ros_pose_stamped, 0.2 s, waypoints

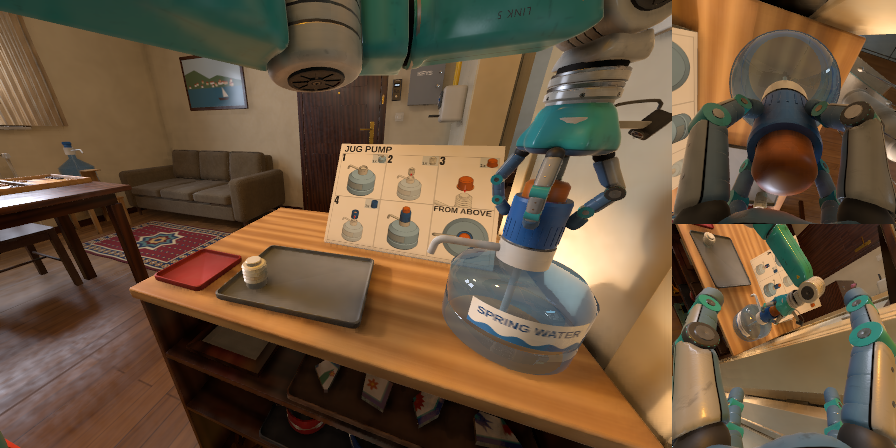R 252 -195 523, 63 60 -50, 73 -68 10, 126, tips 0 -73 123, 72 0 123, 0 72 123, -72 0 123. L 532 -1 196, 0 1 -100, -22 -97 -1, 53, tips 0 34 123, 33 0 122, 0 -33 123, -34 0 123. Head 35 22. Camera 153 54 292, 76 54 -37, 58 -82 0
right_pose: {position: {x: 0.2523, y: -0.1947, z: 0.5227}, orientation: {x: -0.784, y: -0.367, z: -0.475, w: 0.161}}
right_gripper: {position: 0.1261}
right_thumb: {thumb_x: 0.0000, thumb_y: -0.0725, thumb_z: 0.1232}
right_index: {index_x: 0.0724, index_y: 0.0000, index_z: 0.1233}
right_middle: {middle_x: 0.0000, middle_y: 0.0724, middle_z: 0.1233}
right_ring: {ring_x: -0.0724, ring_y: 0.0000, ring_z: 0.1233}
left_pose: {position: {x: 0.5323, y: -0.0012, z: 0.1963}, orientation: {x: -0.994, y: 0.113, z: -0.001, w: 0.004}}
left_gripper: {position: 0.0534}
left_thumb: {thumb_x: 0.0000, thumb_y: 0.0336, thumb_z: 0.1227}
left_index: {index_x: 0.0327, index_y: 0.0000, index_z: 0.1224}
left_middle: {middle_x: 0.0000, middle_y: -0.0333, middle_z: 0.1227}
left_ring: {ring_x: -0.0342, ring_y: 0.0000, ring_z: 0.1230}
head: {pan: 0.616, tilt: 0.381}

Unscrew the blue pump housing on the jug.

right_pose: {position: {x: 0.2523, y: -0.1948, z: 0.5227}, orientation: {x: -0.784, y: -0.367, z: -0.474, w: 0.161}}
left_pose: {position: {x: 0.5322, y: -0.0019, z: 0.1964}, orientation: {x: -0.991, y: -0.131, z: -0.003, w: 0.001}}
left_gripper: {position: 0.0387}
left_thumb: {thumb_x: 0.0000, thumb_y: 0.0192, thumb_z: 0.1183}
left_index: {index_x: 0.0140, index_y: 0.0000, index_z: 0.1169}
left_middle: {middle_x: 0.0000, middle_y: -0.0133, middle_z: 0.1161}
left_ring: {ring_x: -0.0137, ring_y: 0.0000, ring_z: 0.1163}
